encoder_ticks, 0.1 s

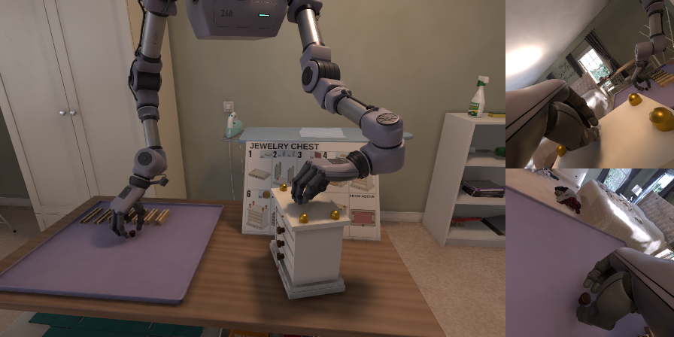R joints -41 11 75 -56 -33 119, 96 -421 849, 0 0 -100, 46 -89 0, 30, tips 15 24 124, 22 69 125, 5 69 125, -11 40 66, -27 38 60. L joints 32 -10 45 62 -94 -105, 453 -46 1029, -16 -56 -82, 23 78 -58, 1, tips 16 -41 123, 21 -56 126, 5 -56 125, -12 -56 122, -30 -58 110. Torso joints 734. Base. Camera 953 -409 1329, -85 40 -35, 44 90 -2
1579,2173,2901,1415,1674,3397,30,15,24,124,22,69,125,5,69,125,-11,40,66,-27,38,60,2408,1930,2555,2750,974,849,1,16,-41,123,21,-56,126,5,-56,125,-12,-56,122,-30,-58,110,734,0,0,2048

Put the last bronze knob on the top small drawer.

1577,2173,2904,1416,1674,3396,22,15,28,124,23,65,125,5,65,125,-11,40,66,-27,38,60,2410,1930,2541,2746,984,836,32,7,-10,126,21,-56,125,5,-56,125,-12,-56,122,-30,-58,110,733,0,0,2048
